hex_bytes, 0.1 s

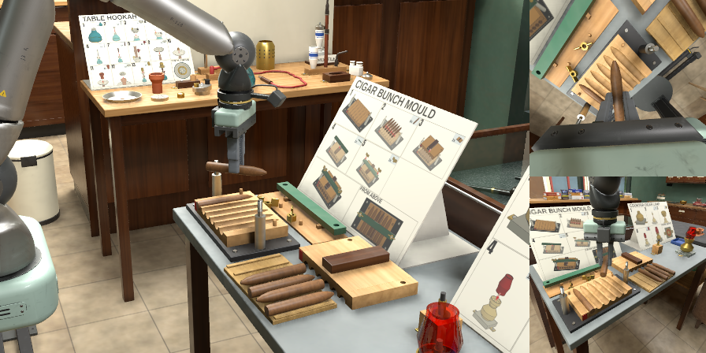R -56 465 1298, 0 100 0, -30 0 -95, 17. Camera 612, 0 35 94, 100 0 0

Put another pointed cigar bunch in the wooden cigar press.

7B47618157F98115D4E54
